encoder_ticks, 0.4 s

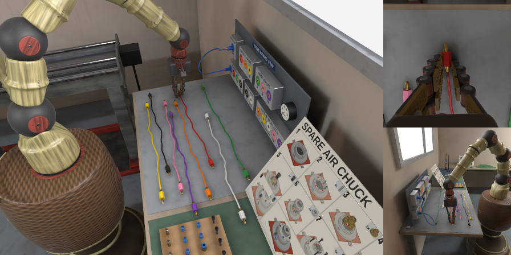R joints -17 19 31 89 18 42 -79, 567 226 784, -6 20 -98, 99 -12 -8, 14. Torso joints 89. Base. Camera 255 -801 1506, 24 71 -66, 91 -40 -9
1854,2268,2397,3061,2255,2525,1148,14,89,0,0,2048

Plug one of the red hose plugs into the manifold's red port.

1855,2254,2393,3067,2252,2533,1150,0,89,0,0,2048
